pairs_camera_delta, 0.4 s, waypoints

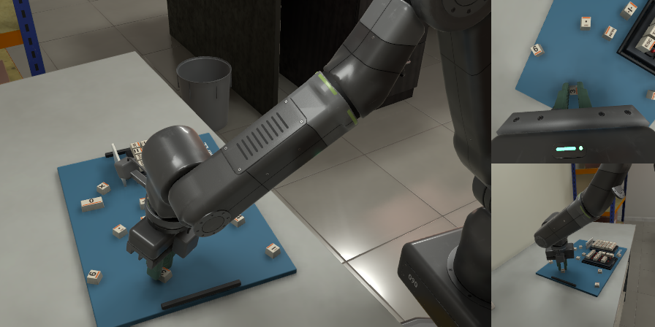R -128 152 881, -21 68 70, 56 -51 66, 15. Base. Camera 685, -1 -80 -60

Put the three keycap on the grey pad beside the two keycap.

position x=+0 y=-12 z=-8 grip=-4
